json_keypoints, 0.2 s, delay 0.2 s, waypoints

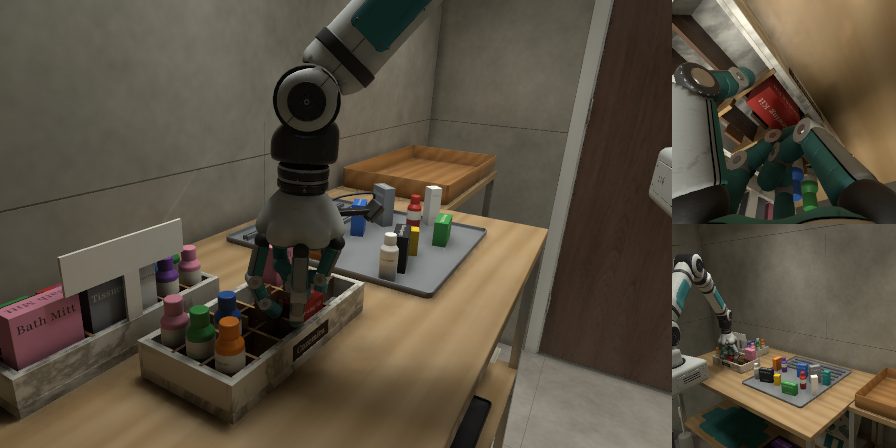R 596 223 65, 3 1 -100, 18 98 2, 58, tips 0 -57 146, -20 7 93, 16 23 148, -16 22 147, 14 5 120. Base. Camera 377 707 354, 32 -89 -32, -94 -35 5
{"arm": {"points": [592.4, 221.6, 184.8, 588.9, 184.4, 64.3, 602.6, 261.3, 65.5], "thumb": [0.0, -56.6, 146.3], "index": [-20.2, 6.7, 92.5], "middle": [15.8, 22.7, 148.0], "ring": [-15.7, 22.0, 147.5], "little": [13.6, 4.5, 120.0]}, "base": [0.0, 0.0, 0.000]}

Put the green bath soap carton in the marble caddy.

{"arm": {"points": [591.7, 221.4, 191.6, 588.1, 183.2, 71.0, 602.2, 262.2, 72.2], "thumb": [0.0, -57.2, 146.9], "index": [-20.5, 6.3, 94.0], "middle": [16.5, 23.4, 147.2], "ring": [-16.2, 23.3, 146.9], "little": [17.4, 5.5, 115.4]}, "base": [-0.2, -0.4, 0.000]}
